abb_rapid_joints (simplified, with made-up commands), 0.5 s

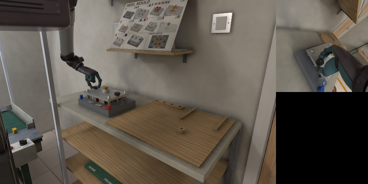R joints -58 97 19 45 113 -77 -34, 404 427 104, 12 -13 -98, 67 -73 18, 31, tips 18 24 124, 25 70 126, 6 71 126, -10 42 56, -22 41 51. Torso joints 976. Base. Camera -9 -557 380, 58 76 -29, 80 -60 -1
MoveAbsJ [-57.9,96.8,19.3,44.9,113.1,-77.3,-33.7], v10, fine, tool0;
g_MoveTo 31.4;
Set_thumb [17.9,24.2,124.0];
Set_index [24.7,70.4,126.2];
Set_middle [6.2,70.7,125.6];
Set_ring [-10.1,41.6,56.3];
Set_little [-21.7,41.5,50.6];
Set_torso [975.9];
Set_base [0.0,0.0,0.0];

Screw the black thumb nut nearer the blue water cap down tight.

MoveAbsJ [-62.1,84.2,1.5,81.0,69.6,-42.2,-19.2], v300, fine, tool0;
g_MoveTo 39.2;
Set_thumb [15.6,19.9,124.0];
Set_index [23.3,74.0,125.4];
Set_middle [6.2,73.8,125.5];
Set_ring [-10.1,40.3,64.8];
Set_little [-21.4,38.8,58.7];
Set_base [-0.1,0.0,0.0];
